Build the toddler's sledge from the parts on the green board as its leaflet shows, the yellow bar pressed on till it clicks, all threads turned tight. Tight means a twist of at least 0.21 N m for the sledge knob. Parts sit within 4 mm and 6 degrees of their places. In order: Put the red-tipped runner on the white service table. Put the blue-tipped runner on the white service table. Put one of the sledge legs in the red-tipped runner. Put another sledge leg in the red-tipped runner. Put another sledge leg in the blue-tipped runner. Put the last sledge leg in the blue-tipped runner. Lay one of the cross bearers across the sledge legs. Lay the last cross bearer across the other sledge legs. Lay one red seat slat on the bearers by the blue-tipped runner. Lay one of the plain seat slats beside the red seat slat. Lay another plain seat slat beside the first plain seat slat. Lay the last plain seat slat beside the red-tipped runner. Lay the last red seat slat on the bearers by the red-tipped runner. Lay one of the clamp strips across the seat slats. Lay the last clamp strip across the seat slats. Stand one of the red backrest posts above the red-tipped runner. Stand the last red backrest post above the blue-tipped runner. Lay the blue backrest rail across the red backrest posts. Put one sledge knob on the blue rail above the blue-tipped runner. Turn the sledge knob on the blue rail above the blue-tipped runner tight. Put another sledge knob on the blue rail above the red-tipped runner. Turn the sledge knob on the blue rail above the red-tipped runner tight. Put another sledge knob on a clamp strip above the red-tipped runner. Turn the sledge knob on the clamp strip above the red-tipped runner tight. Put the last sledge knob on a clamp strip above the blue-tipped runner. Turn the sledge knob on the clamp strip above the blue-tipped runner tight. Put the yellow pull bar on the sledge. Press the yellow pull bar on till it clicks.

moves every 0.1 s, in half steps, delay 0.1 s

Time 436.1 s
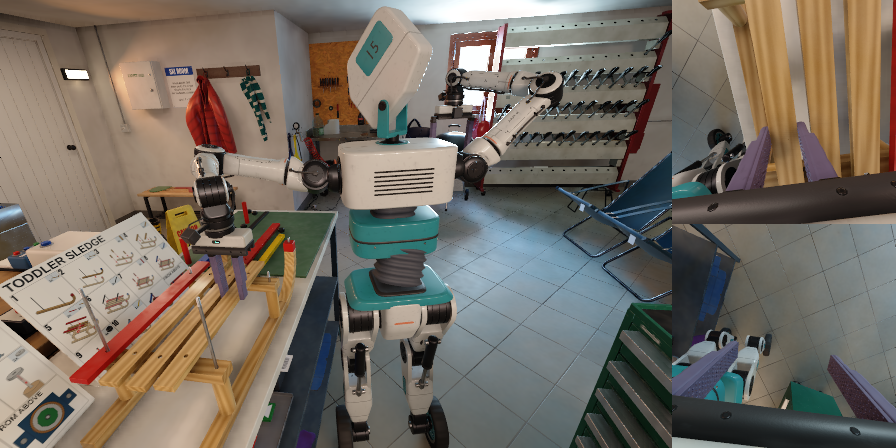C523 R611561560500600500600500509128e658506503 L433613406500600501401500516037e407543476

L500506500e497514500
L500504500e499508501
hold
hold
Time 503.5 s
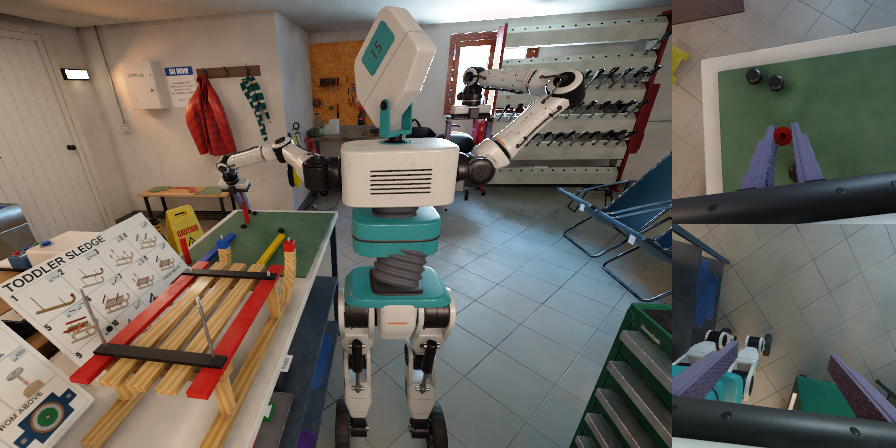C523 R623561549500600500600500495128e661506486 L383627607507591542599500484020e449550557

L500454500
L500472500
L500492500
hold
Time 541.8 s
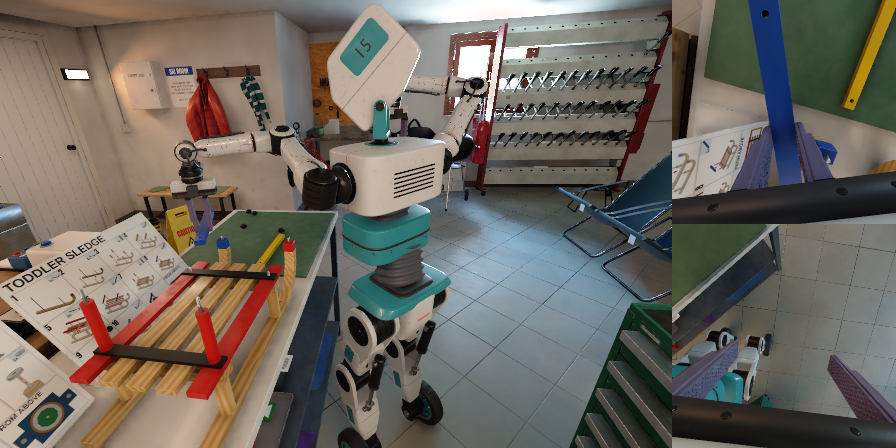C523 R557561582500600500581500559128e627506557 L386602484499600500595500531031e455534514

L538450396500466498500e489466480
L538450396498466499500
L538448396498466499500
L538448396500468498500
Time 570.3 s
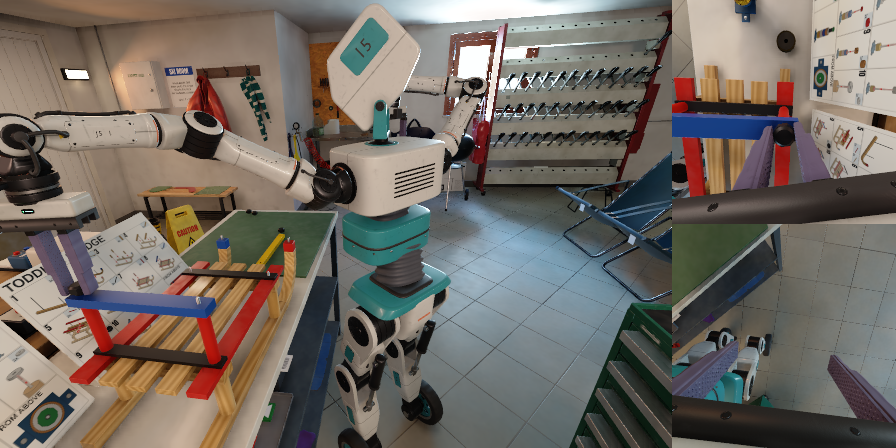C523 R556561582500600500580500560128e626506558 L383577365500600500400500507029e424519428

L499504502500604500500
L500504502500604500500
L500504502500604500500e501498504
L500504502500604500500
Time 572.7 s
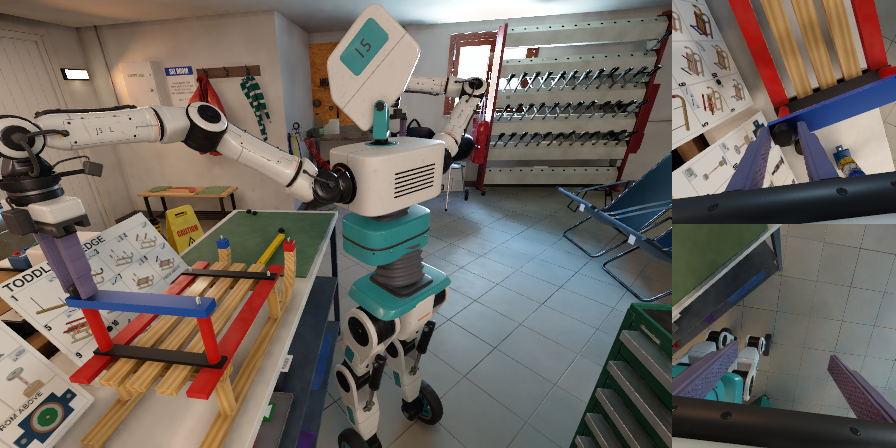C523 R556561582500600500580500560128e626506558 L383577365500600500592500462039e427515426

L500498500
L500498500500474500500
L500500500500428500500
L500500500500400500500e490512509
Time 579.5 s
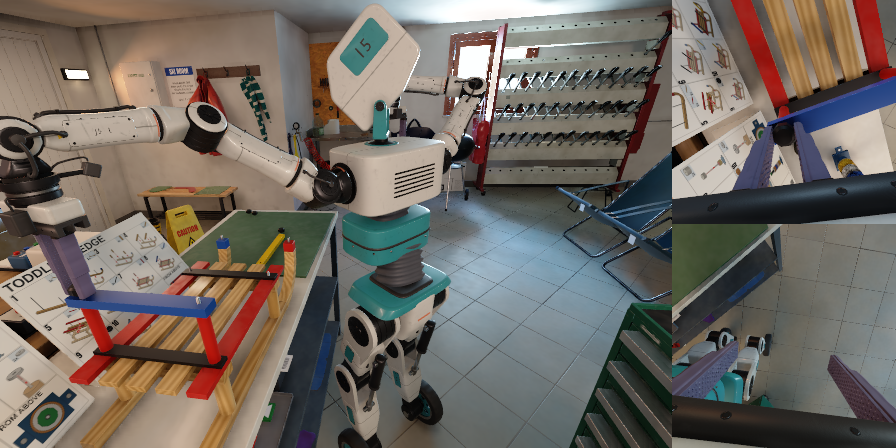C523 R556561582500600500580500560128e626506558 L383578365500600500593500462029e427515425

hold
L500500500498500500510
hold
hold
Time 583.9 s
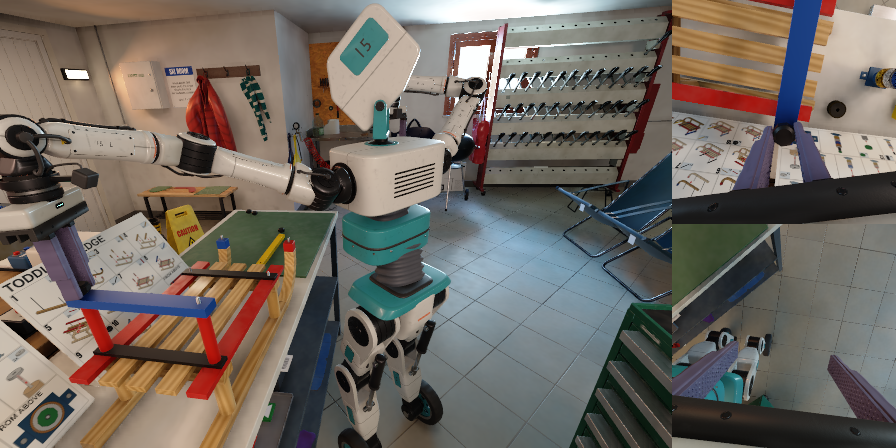C523 R556561582500600500580500560128e626506558 L383577365500600500506500400029e418529429

L500500500500602500500
L500500500500602500500
L500500500500602500500e506488501
L500500500500602500500
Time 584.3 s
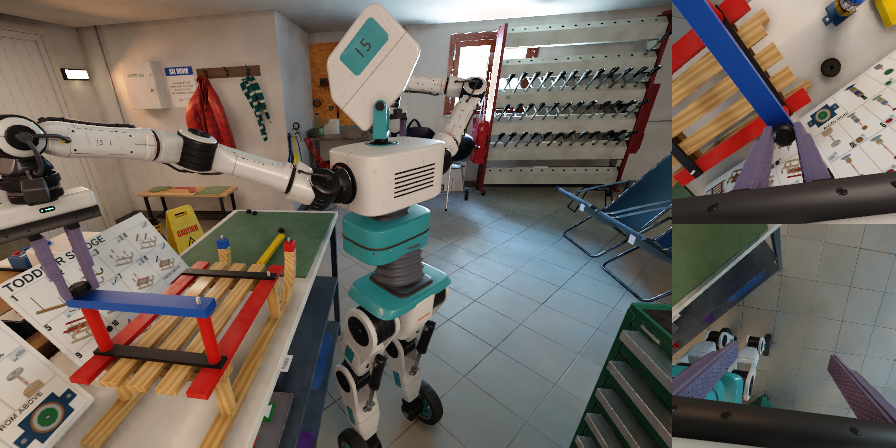C523 R556561582500600500580500560128e626506558 L383577365500600500434500425029e419527429

L500500500500602500500
L500500500498602500500e507486503
L500500500498602500500
L500500500500602500500
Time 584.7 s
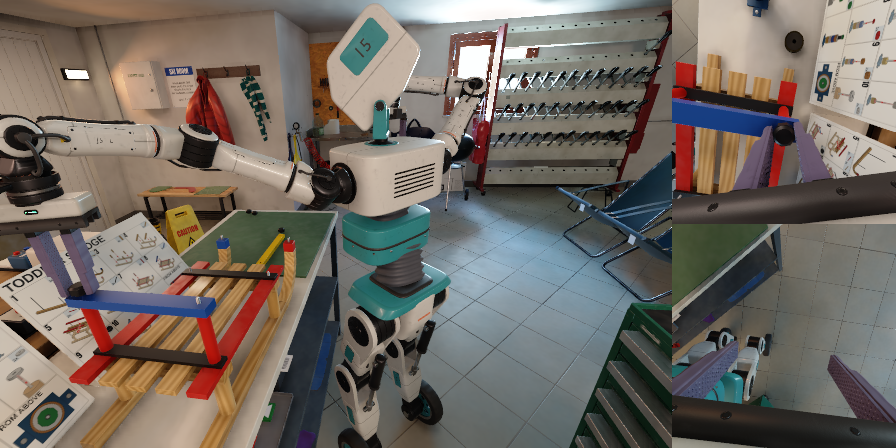C523 R556561582500600500580500560128e626506558 L383577365500600500400500493029e420524429

L498500500498600500500e508484500
L500500500498600500500
L500500500500602500500
L500500500498602500500
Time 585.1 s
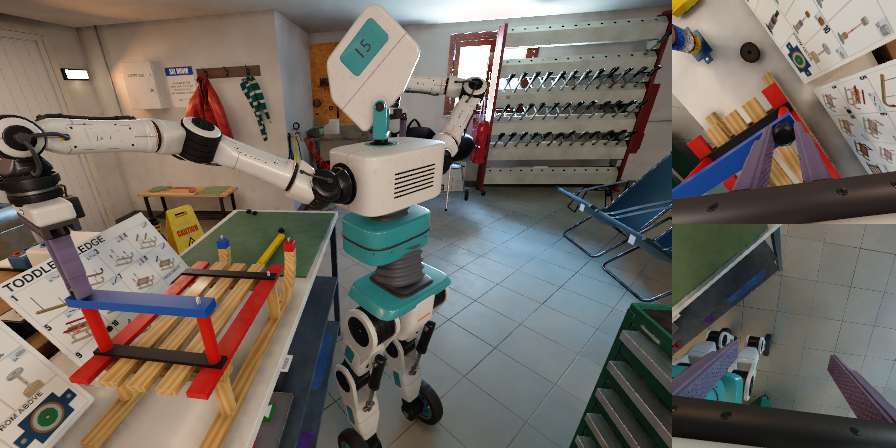C523 R556561582500600500580500560128e626507558 L383577365500600500424500565029e422522428

L500500500498602500500
L500500500498602500500
L500500500498602500500e508484500
L498500500498602500500
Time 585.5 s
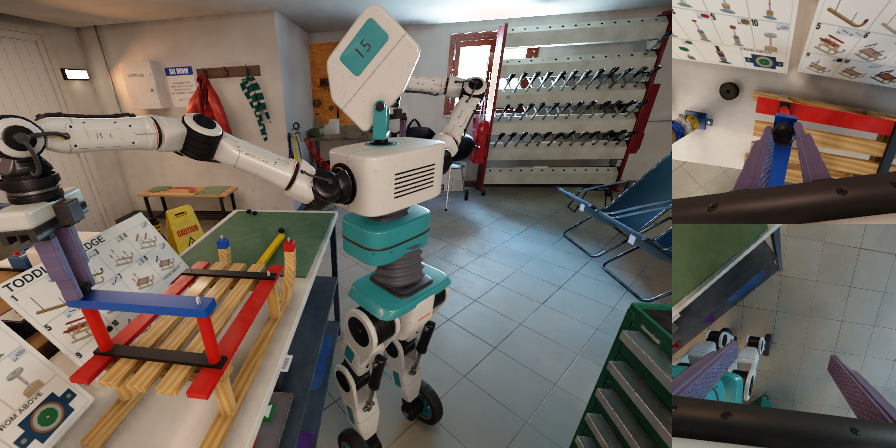C523 R556561582500600500580500560128e626507558 L383577365500600500493500600029e423520428

L500500500498602500500
L500500500498602500500
L500500500498600500500e500496502
L500500500498600500500
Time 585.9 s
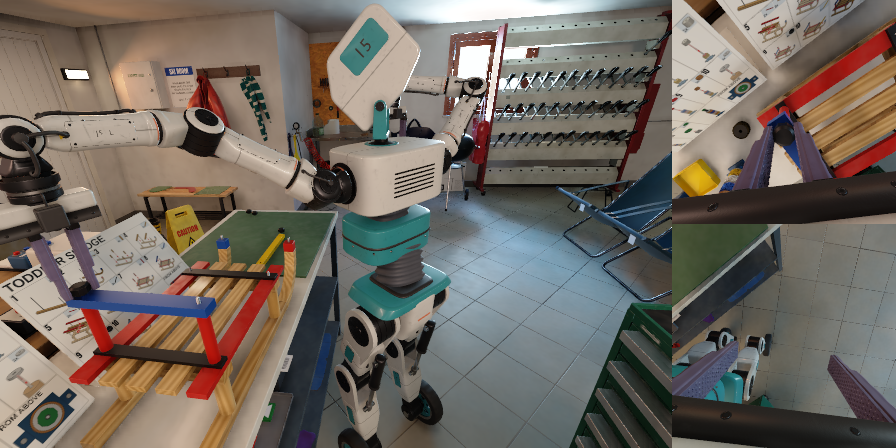C523 R556561582500600500580500560128e626506558 L383577365500600500566500575029e425517427

L500500500498602500500e499498502
L500500500500602500500
L498500500500602500500
L500500500500594500500
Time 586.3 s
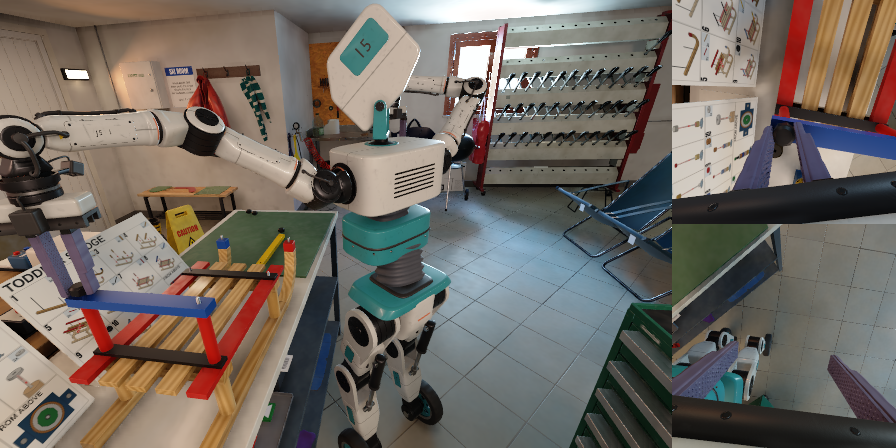C523 R556561582500600500580500560128e626506558 L383577365500600500600500507029e426517427

L500500500500558500500
L500500500500520500500
hold
hold
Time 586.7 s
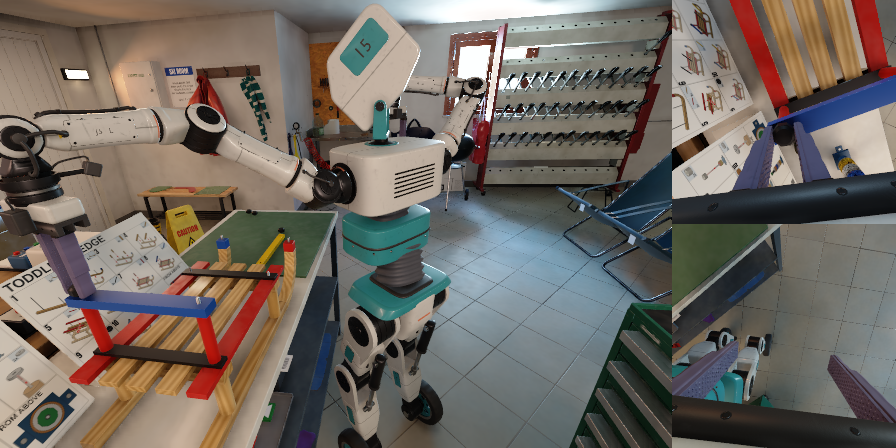C523 R556561582500600500580500560128e626506558 L383577365500600500593500462029e427516426

L500498500500500500510
hold
hold
hold
L500502500500492500500
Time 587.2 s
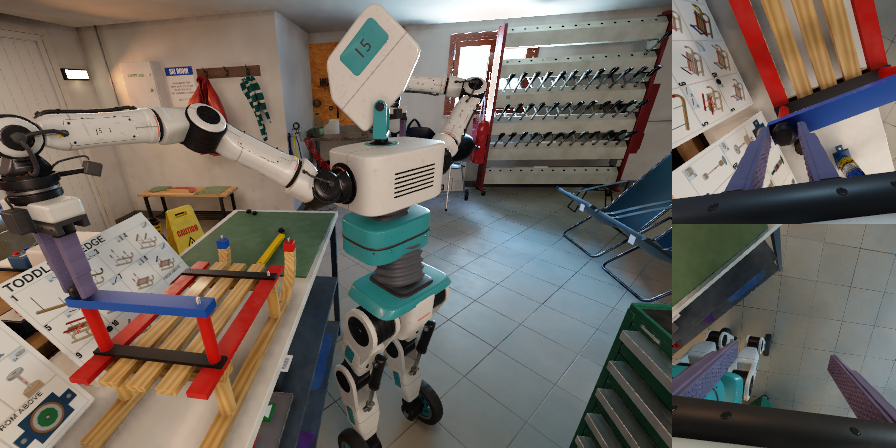C523 R556561582500600500580500560128e626506558 L383577365500600500593500462039e427516426

L500502500500452500500
L500500500500412500500
L500500500500394500500e490512509
L500500500500390500500
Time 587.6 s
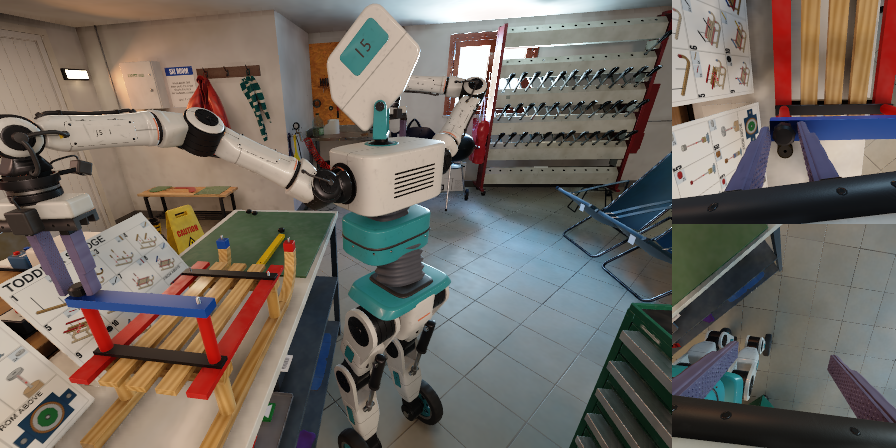C523 R556561582500600500580500560128e626506558 L383577365500600500600500507039e425517427

L500500500500390500500
L500502500500392500500e491514504
L500500500500392500500
L500500500500390502500
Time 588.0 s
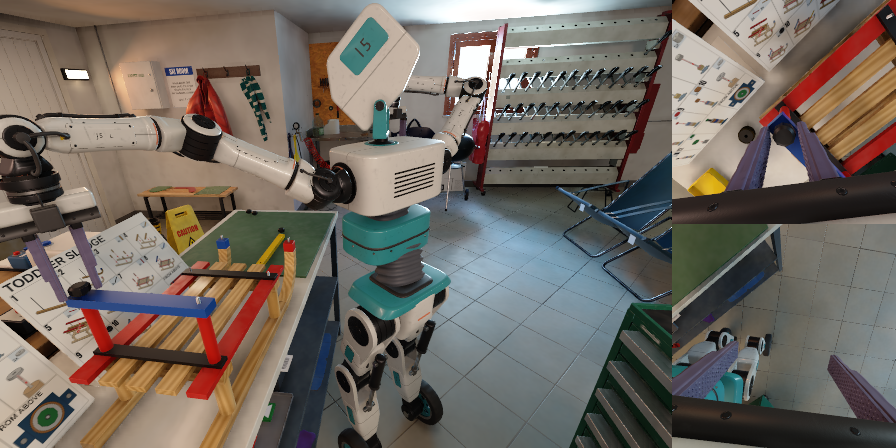C523 R556561582500600500580500560128e626506558 L383577365500600500561500579039e423520429

L500500500500390502500e492512502
L500500500500390500500
L500500500500390500500
L500502500502392500500e498510499
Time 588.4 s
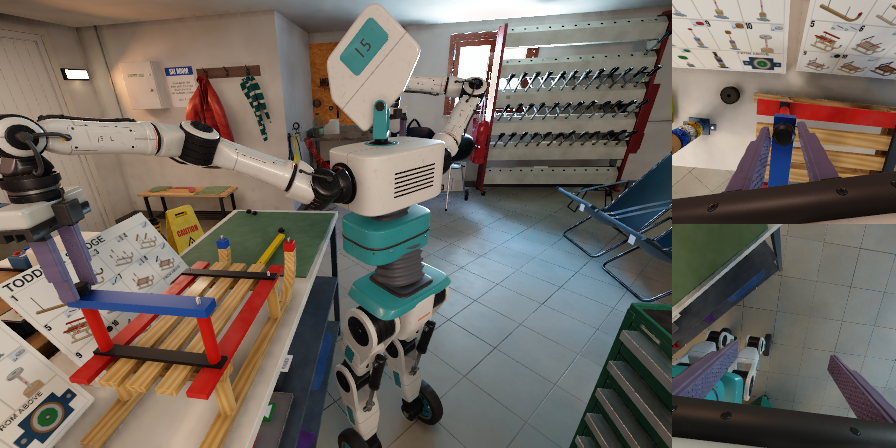C523 R556561582500600500580500560128e626506558 L383577365500600499480501598039e421524430

L502502500502392500500
L502500500500390502500
L498500500500390502500
L498500500500390500500e497508497
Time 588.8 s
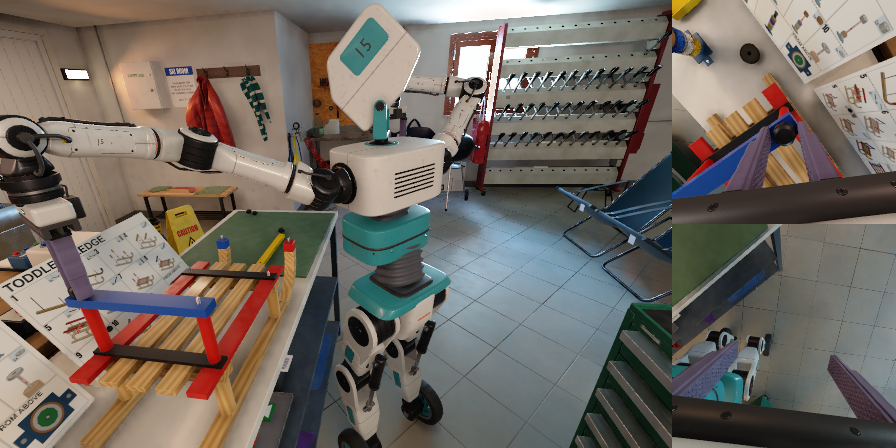C523 R556561582500600500580500560128e626506558 L383577365499600499414500550039e419527430

L500500500500392500500
L500500500500392502500
L500500500500390502500
L500500500502390500500e500508498
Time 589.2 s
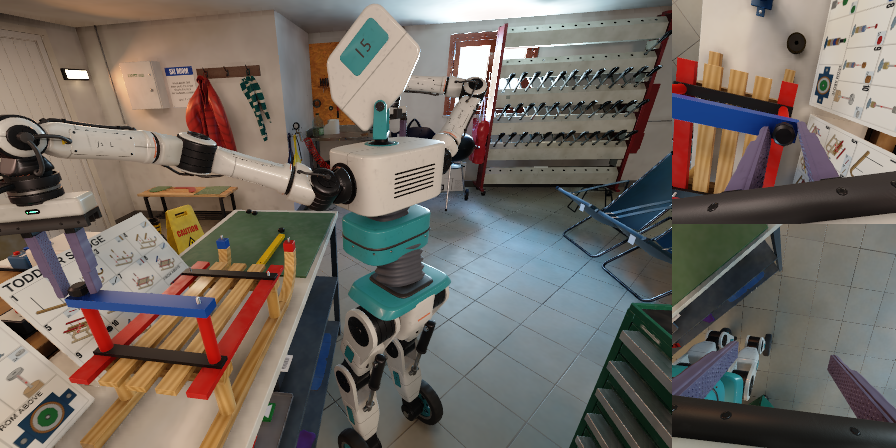C523 R556561582500600500580500560128e626506558 L383577365500600499405500469039e418529430

L500500500502390500500
L500500500500390502500
L500500500500392500500e499508502
L500500500500392500500
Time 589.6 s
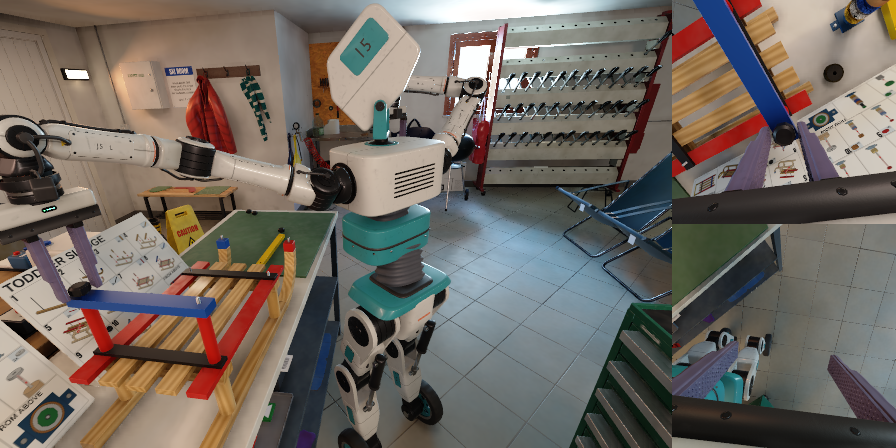C523 R556561582500600500580500560128e626506558 L383577365500600500470500405039e417532429

L500500500500390500500e505488503
L500500500500398500483
L500498500500438502500
hold
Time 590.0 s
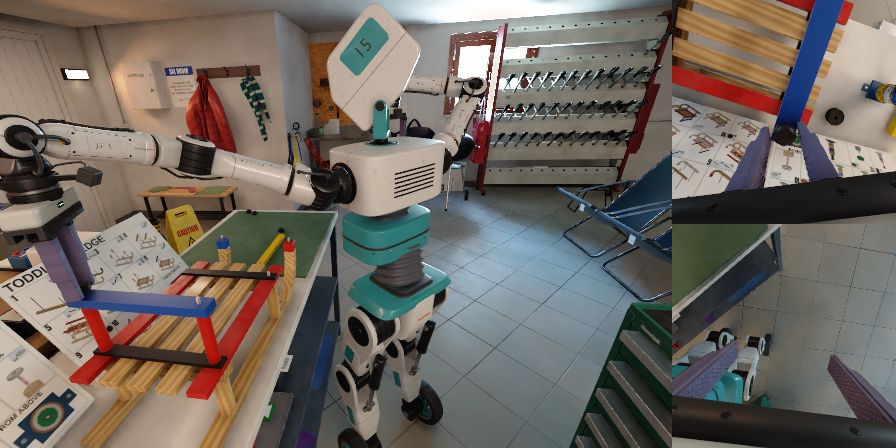C523 R556561582500600500580500560128e626506558 L383577365500600500538500407037e418531429

L500500500500498500500
hold
hold
L500500500500500500492
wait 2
L500500500500544500500
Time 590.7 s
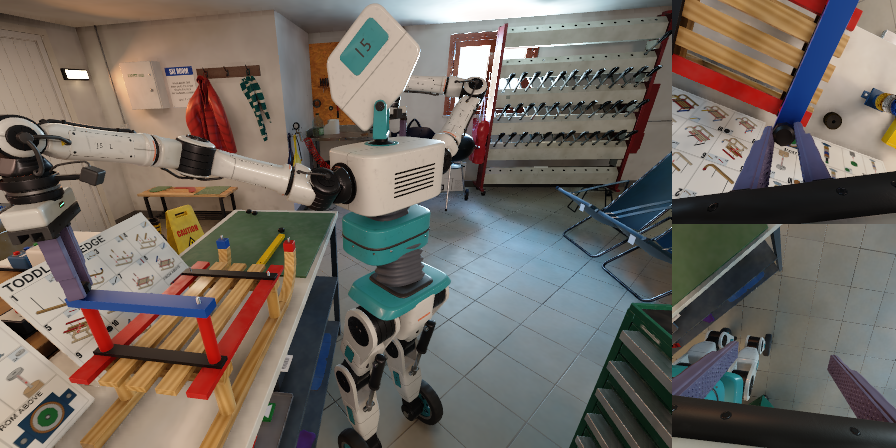C523 R556561582500600500580500560128e626506558 L383577365500600500539500408029e418531429

L500500500498586500500e503490503
L500500500498600500500
L500500500498602500500
L498500500498602499500e503490503
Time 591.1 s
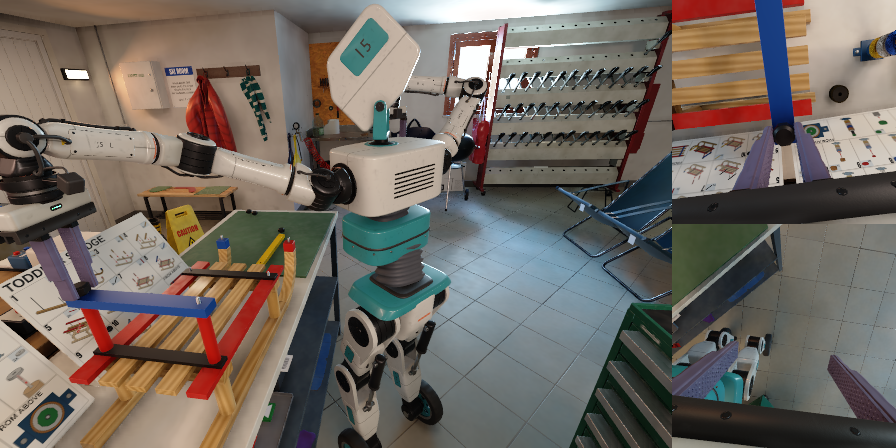C523 R556561582500600500580500560128e626507558 L383577365499600500478500403029e418529429

L498500500498602499500
L500500500498602500500
L500500500498602500500e503488505
L500500500498602500500
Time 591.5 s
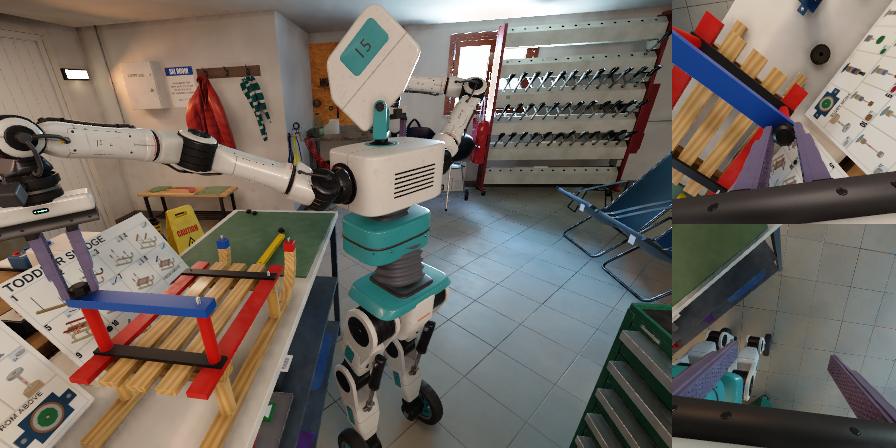C523 R556561582500600500580500560128e626507558 L383577365500600500415500447029e419528429

L500500500498602500500
L498500500498600500500e505486503
L498500500498600500500
L500500502498602500500
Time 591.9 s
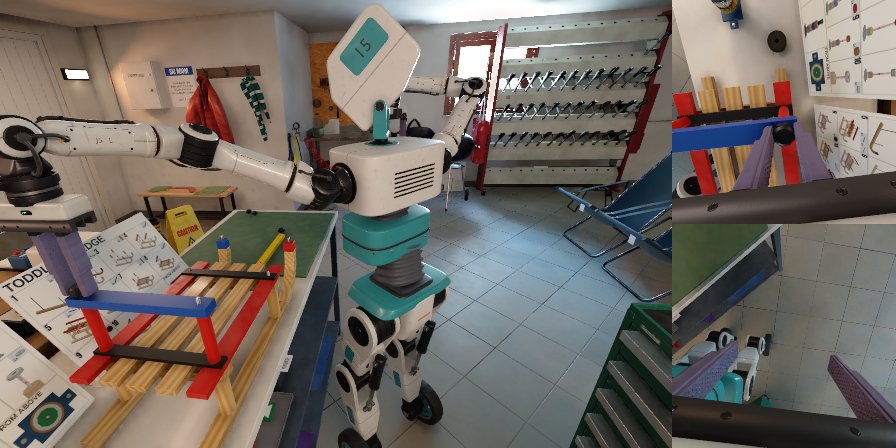C523 R556561582500600500580500560128e626506558 L383577365500600500402500522029e420525429

L500500502500602500500e509486502
L500500500500602500500
L500500500500602500500
L500500500500602500500e510484500
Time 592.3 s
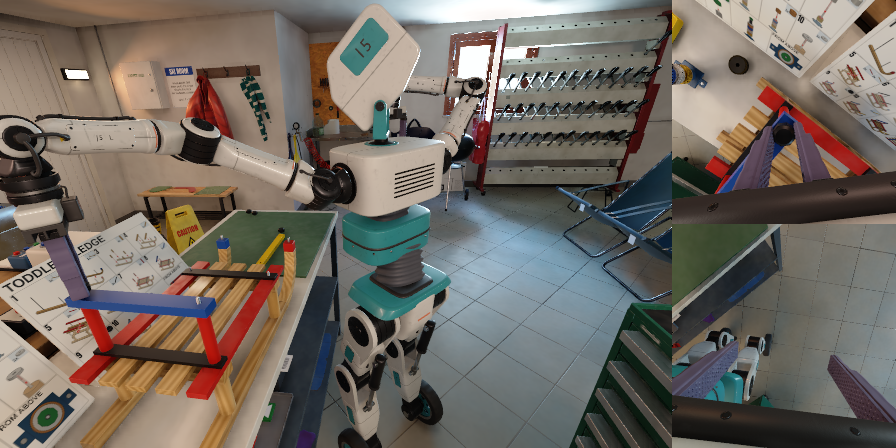C523 R556561582500600500580500560128e626506558 L383577365500600500447500585029e422522429

L500500502500602500500
L500500502500602500500
L500500500500602500500e514484497
L500500500500600500500
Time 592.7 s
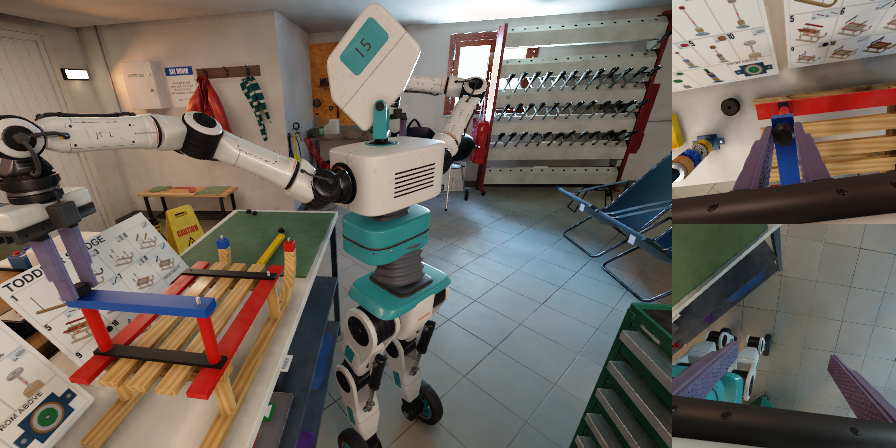C523 R556561582500600500580500560128e626506558 L383577365500600500523500597029e423519428

L500500500500600500500
L500500500500602500500e502496501
L500500500500602500500
L500500500500602500500e500500502
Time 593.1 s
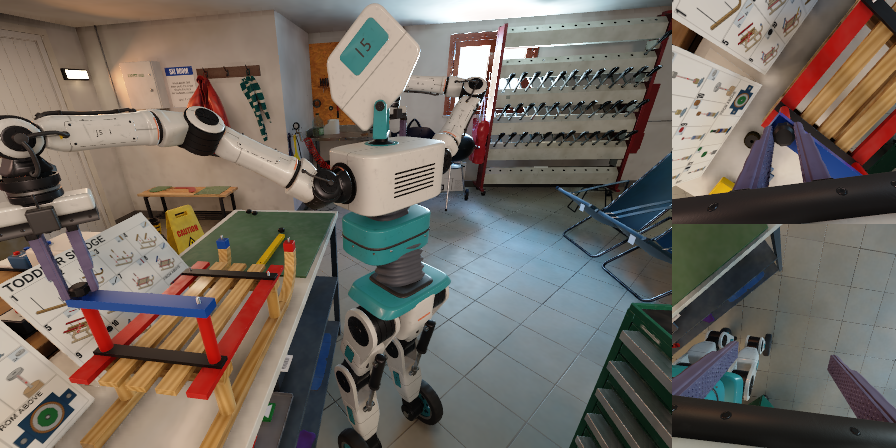C523 R556561582500600500580500560128e626506558 L383577365500600500585500553029e425517427

L500500500500602500500
L500500500500602500500
L500500500500594500500
L500500500500558500500
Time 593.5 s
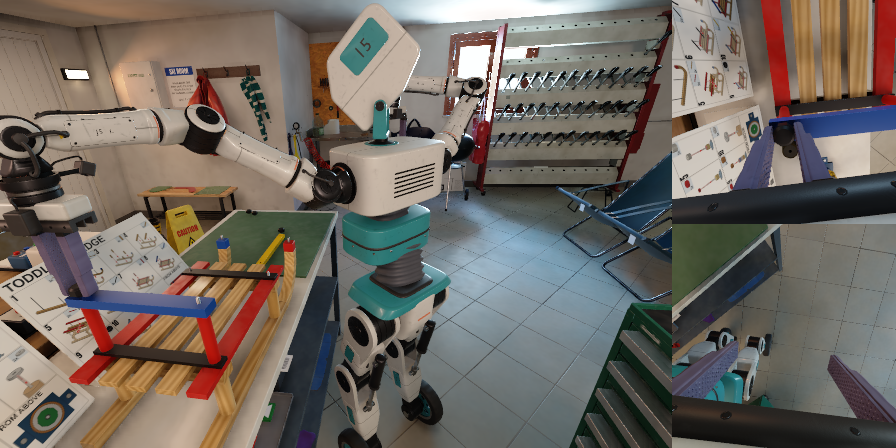C523 R556561582500600500580500560128e626506558 L383577365500600500598500478029e426516427

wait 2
L500500500500500500500
hold
L500500500500500500510
hold
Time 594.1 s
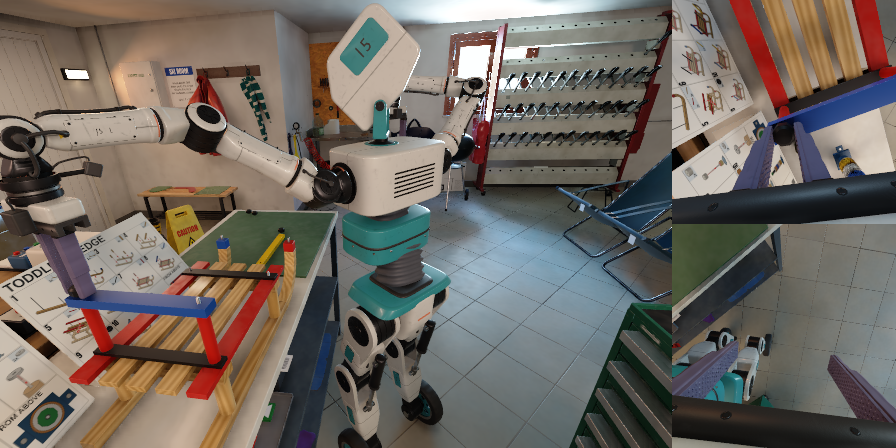C523 R556561582500600500580500560128e626506558 L383577365500600500593500462029e427515426

hold
hold
L500500500500492500500
L500500500500454500500e497504503
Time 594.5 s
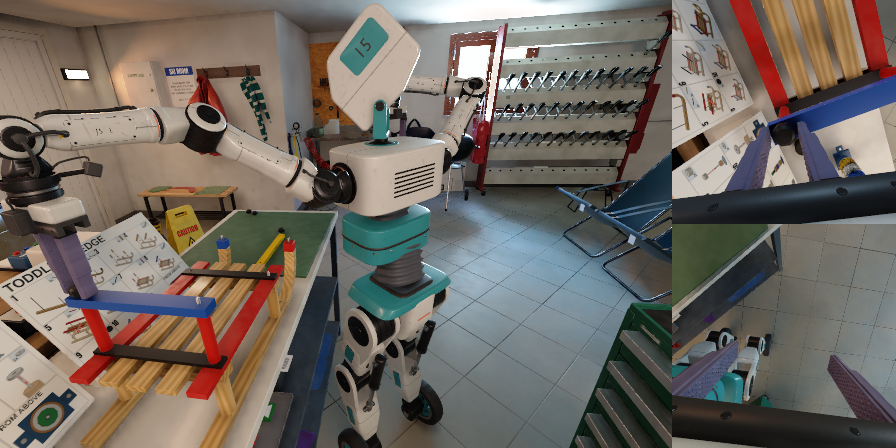C523 R556561582500600500580500560128e626506558 L383577365500600500593500463039e427515426

L500500500500412500500
L500500500500394500500
L500500500500390500500e489514507
L500502500500390500500
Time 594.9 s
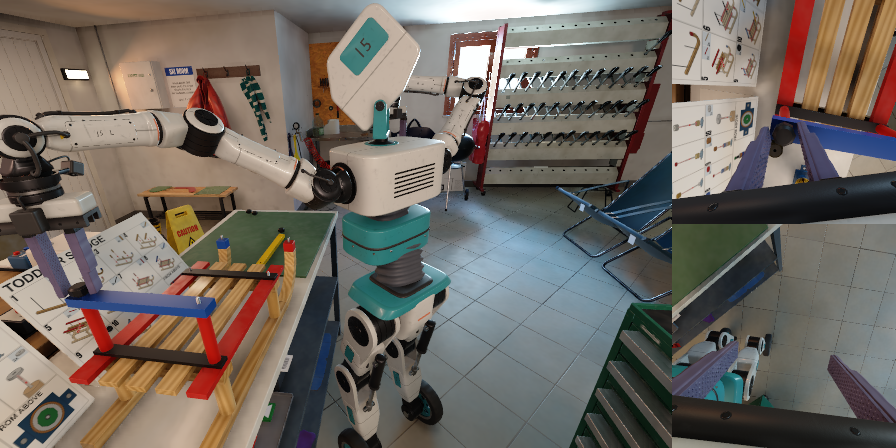C523 R556561582500600500580500560128e626506558 L383577365500600500596500528039e425518428

L500502500500390500500
L500500500500390500500e492512502
L500500500500392500500
L500500500500392502500
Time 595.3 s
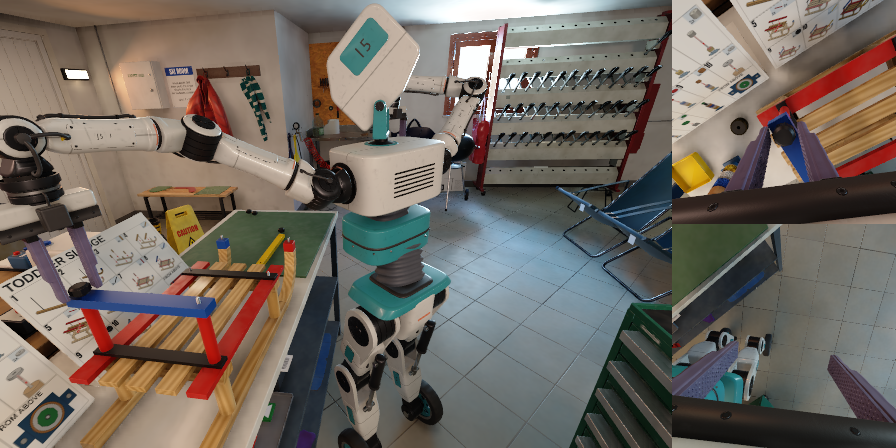C523 R556561582500600500580500560128e626506558 L383577365500600499542501591039e422521429

L500500500500390502500
L500500500502390500500e496512499
L500500500502392500500
L500500500500392500500
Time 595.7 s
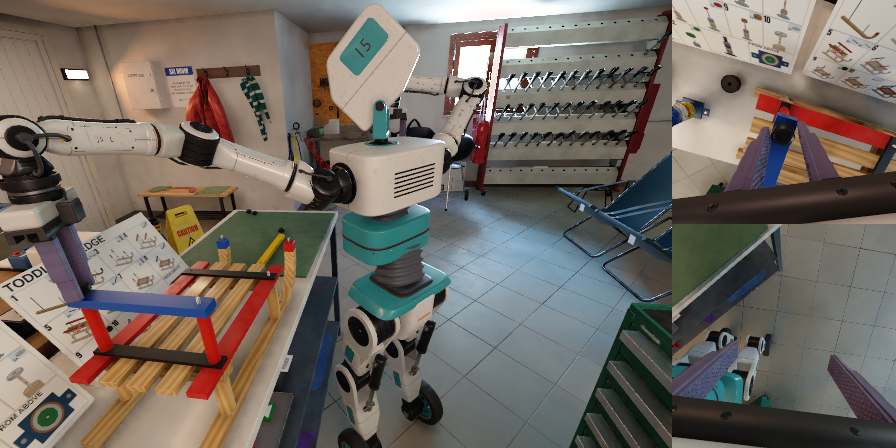C523 R556561582500600500580500560128e626506558 L383577365500600500461500592039e421524429

L500500500500390500500e496510501
L500500500500390502500
L500500500500390502500
L500500500500390500500
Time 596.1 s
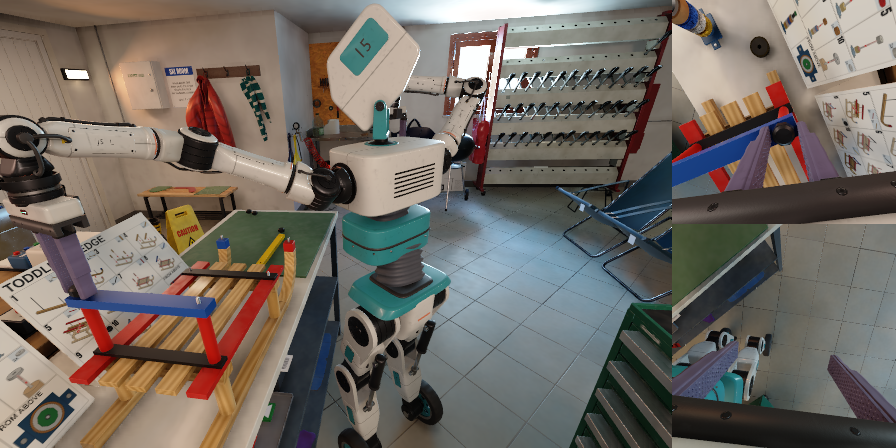C523 R556561582500600500580500560128e626506558 L383577365500600499405500531039e419527430

L500502500500392500500e496508499
L500502500500392502500
L500500500500390502500
L500500500500390500500e499504496
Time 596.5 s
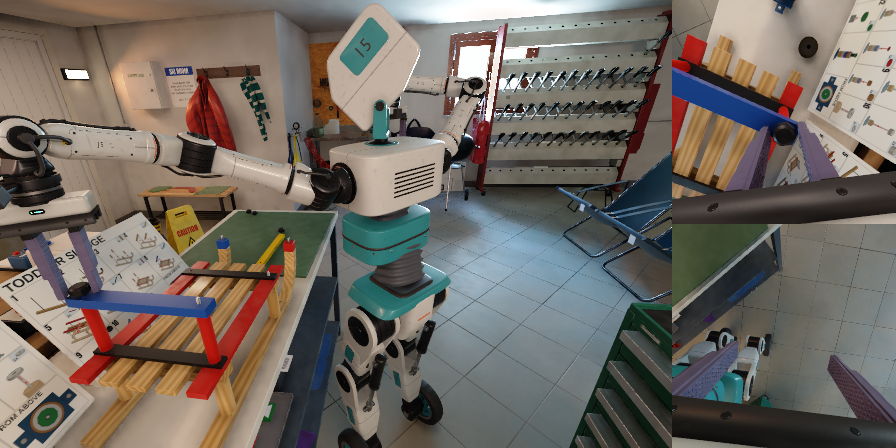C523 R556561582500600500580500560128e626506558 L383577365500600499413499450039e418529430

L500500500500392500500
L500498500500390502500
L500500500500390502500
L500500500500390502500e498504499
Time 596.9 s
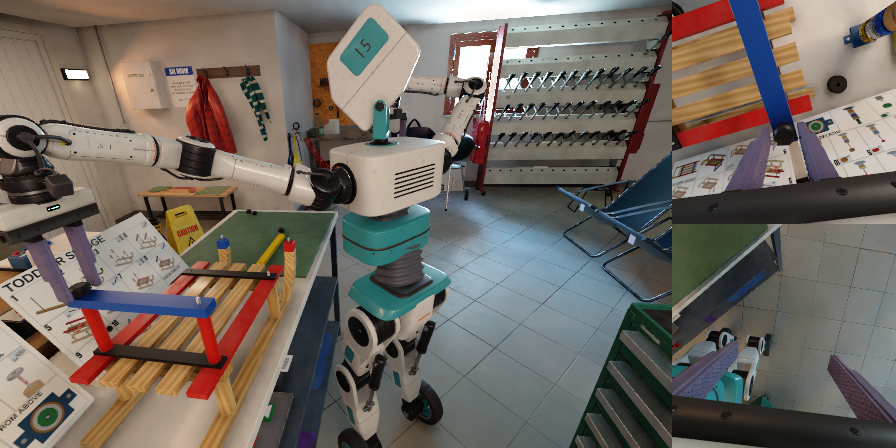C523 R556561582500600500580500560128e626507558 L383577365500600499480499402039e417531429

L500500500500398500483e504488501
L500500500500438500500
L500500500500480500500
hold
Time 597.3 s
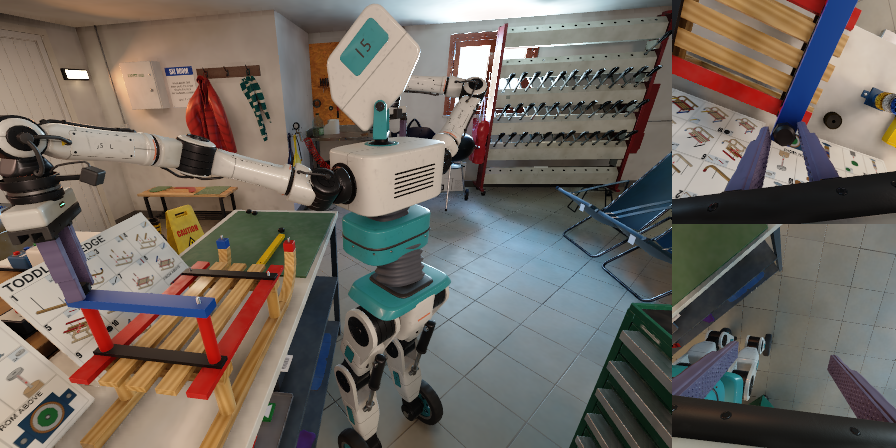C523 R556561582500600500580500560128e626506558 L383577365500600500539500408039e418530429

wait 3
L500500500500500500492
hold
hold
L500500500500542500500
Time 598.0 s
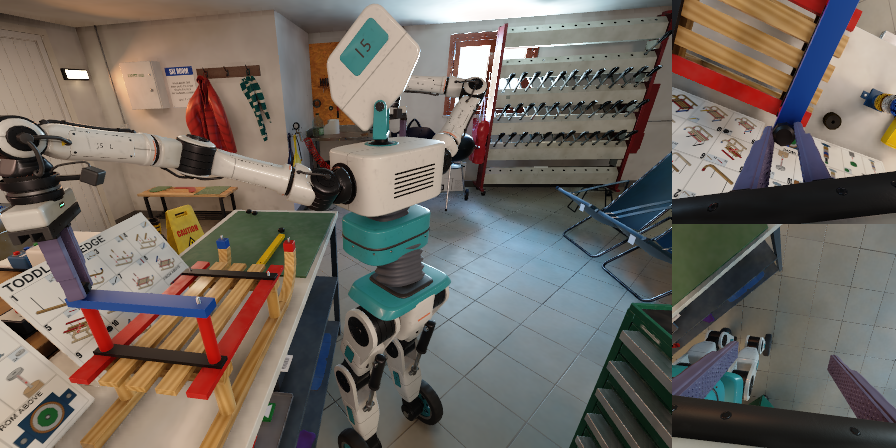C523 R556561582500600500580500560128e626506558 L383577365500600500539500408029e418531429

L500500500500586500500e504490501
L500500500500598500500
L500500500500598500500
L500500500500600500500e504490501
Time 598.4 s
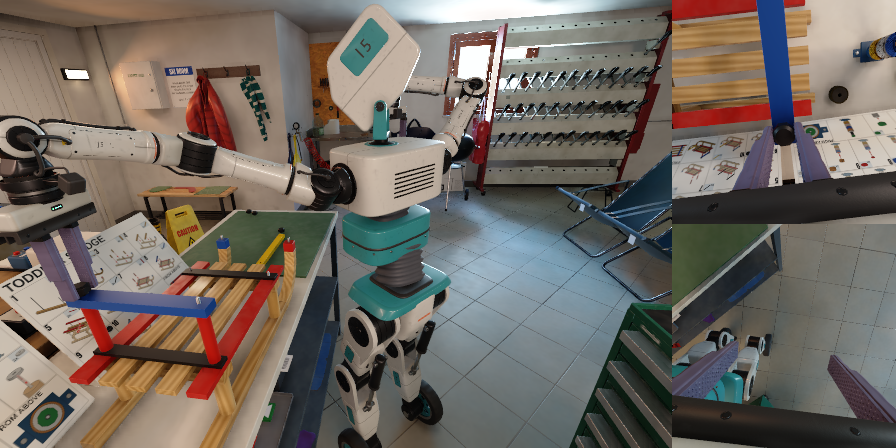C523 R556561582500600500580500560128e626507558 L383577365500600500479500402029e418529429

L500500500500600500500
L500500500500600500500
L500500500500600500500e506486501
L500500500500598500500
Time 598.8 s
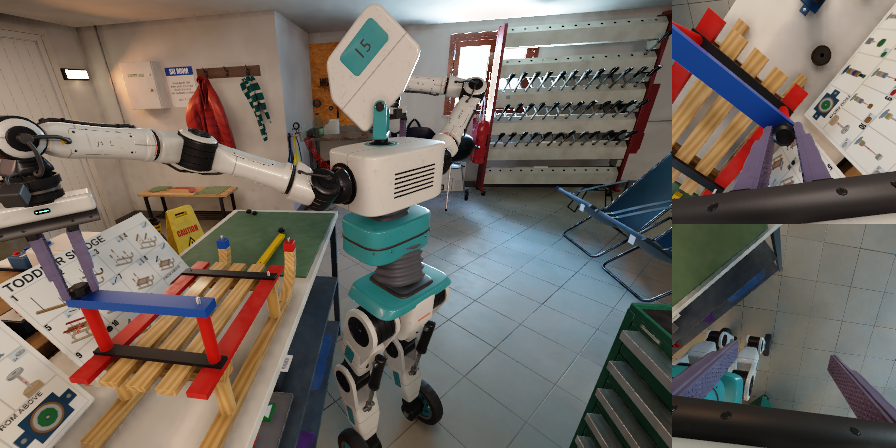C523 R556561582500600500580500560128e626507558 L383577365500600500417500444029e419528429

L500500500500598500500
L500500500498600500500e504488501
L500500500498600500500
L500500500498598500500
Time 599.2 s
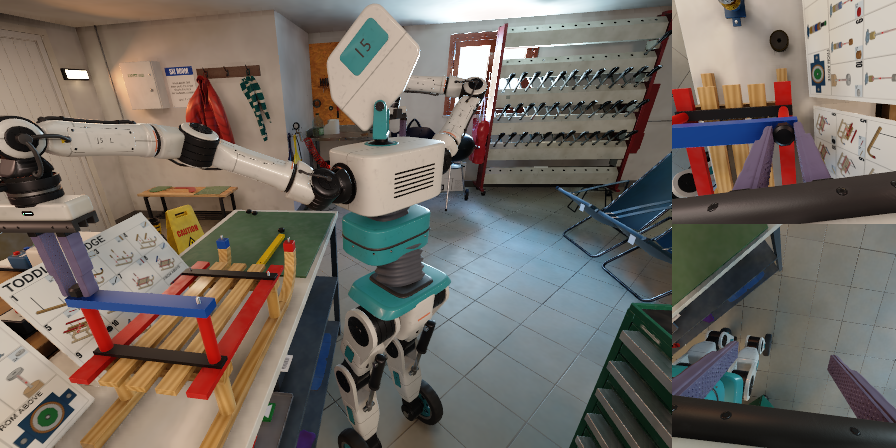C523 R556561582500600500580500560128e626506558 L383577365500600500402500518029e420525429

L500500500498598500500e508484500
L500500500498600500500
L500500500498600500500
L500500500498600500500e508484500
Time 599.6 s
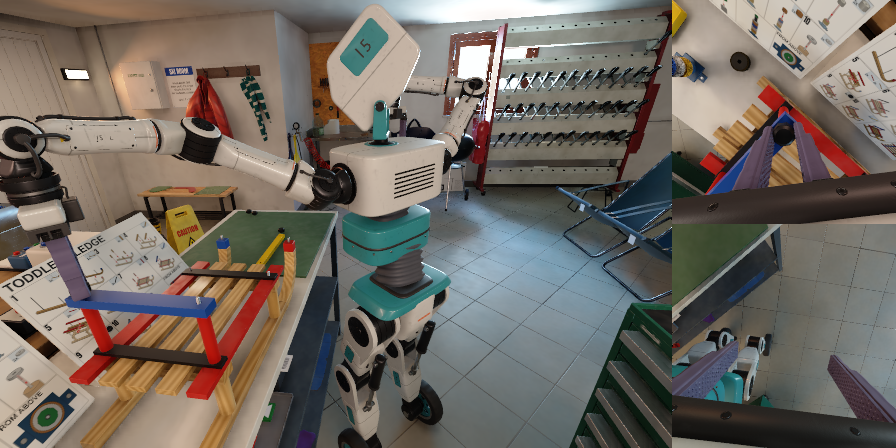C523 R556561582500600500580500560128e626507558 L383578365500600500441500581029e422522428

L500500500498598500500
L500500500498586500500
L500500500498572500500
L500500500498566500500e508484500
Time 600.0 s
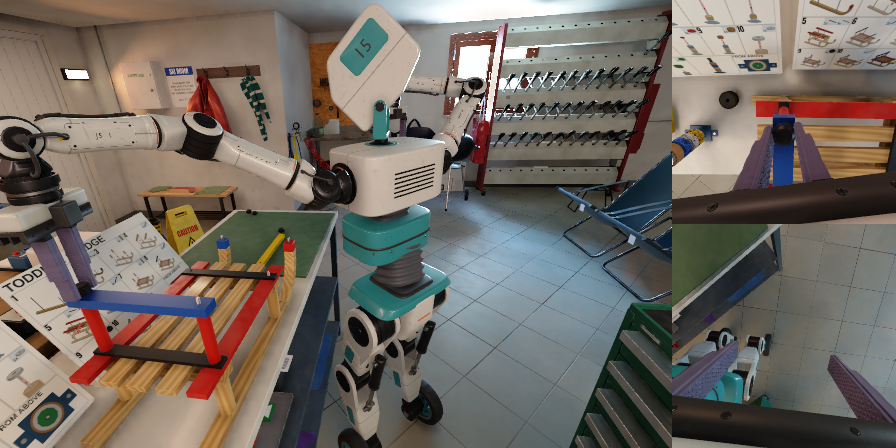C523 R556561582500600500580500560128e626507558 L383578365500600500512500599029e424519428

L500500500498566500500
L500500500498566500500
L500500500498566500500
L500500500498566500500e499500504
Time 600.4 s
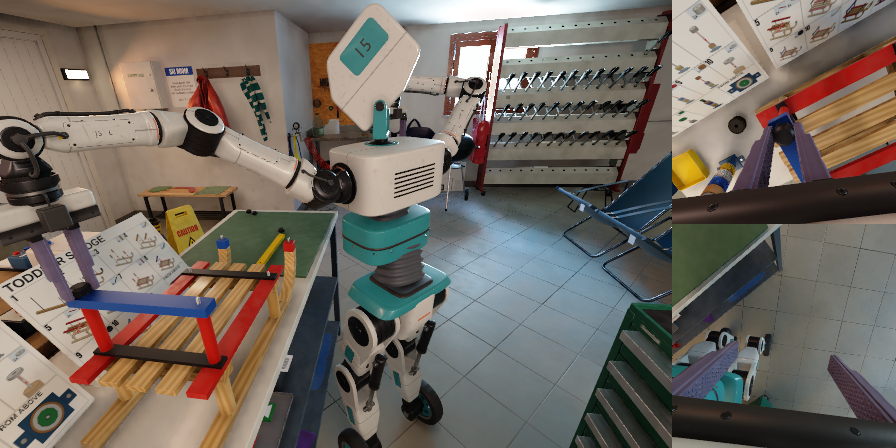C523 R556561582500600500580500560128e626506558 L383578365500600500553500585029e425517427

L500500500499562502500
L500500500499540502500
hold
hold
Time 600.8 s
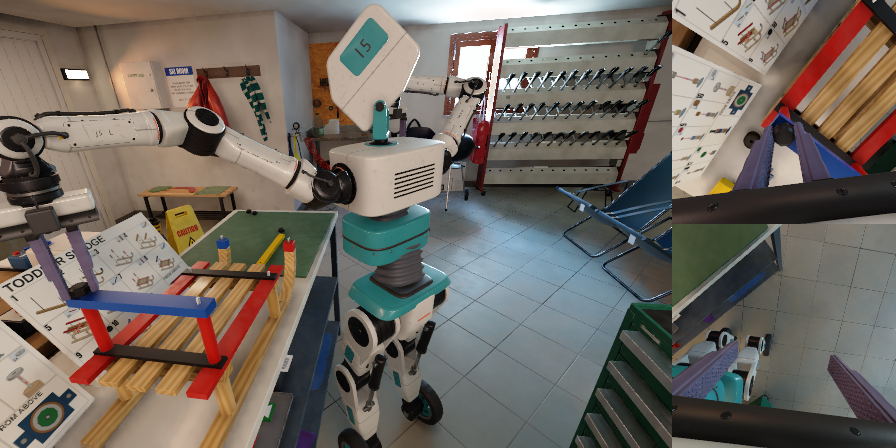C523 R556561582500600500580500560128e626507558 L383578365500600500579500561029e426517427

L500500500498526500500e495502505
L500500500498550500500
L500500500500556502500
L500500500500554502500
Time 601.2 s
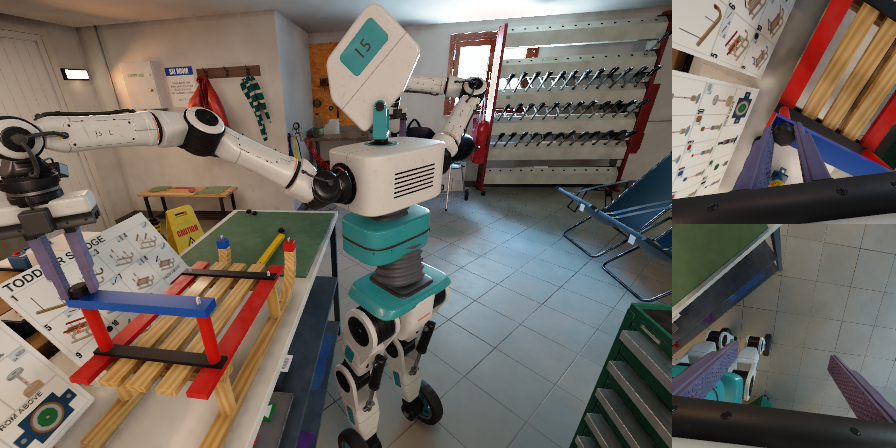C523 R556561582500600500580500560128e626506558 L383578365500600500591500541029e425517427

L500500500500536502500
hold
hold
L500500500500526502500
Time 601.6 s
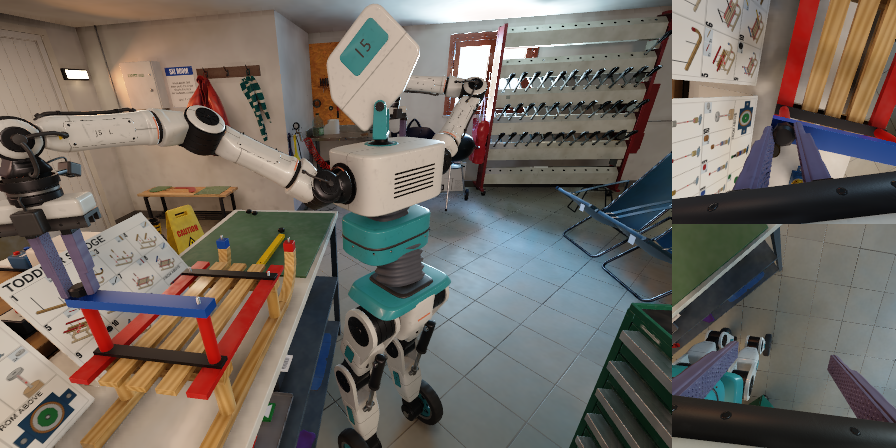C523 R556561582500600500580500560128e626506558 L383578365500600500598500522029e426517427

L500500500500550502500
L500500500500558502500
L500500500500556502500
L500500500500536502500
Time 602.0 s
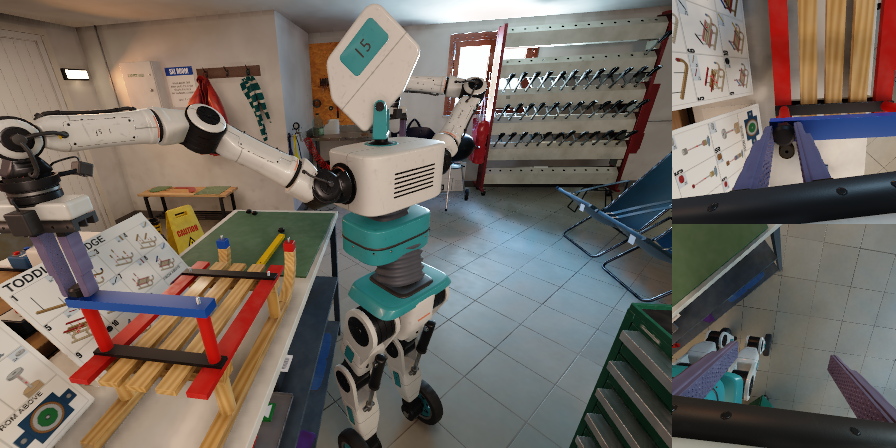C523 R556561582500600500580500560128e626506558 L383578365500600500599500484029e427515426

hold
hold
L500500500500504502511
hold
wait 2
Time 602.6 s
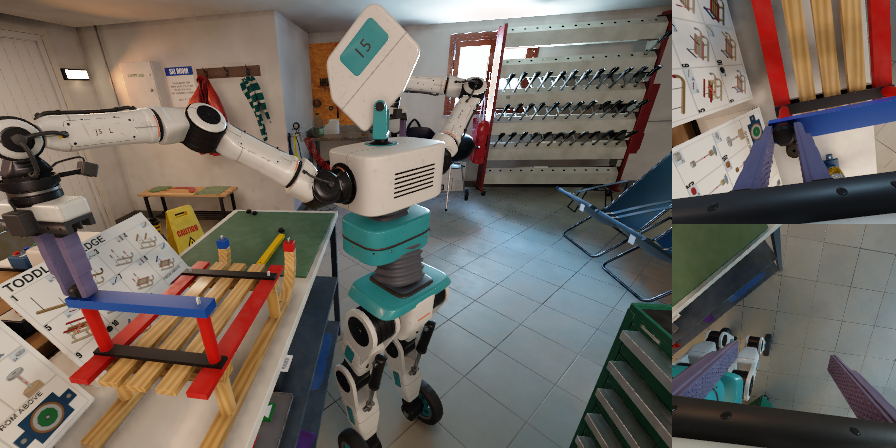C523 R556561582500600500580500560128e626507558 L383578365500600500598500479029e427515426

L500498500
hold
L500494500
L500470500
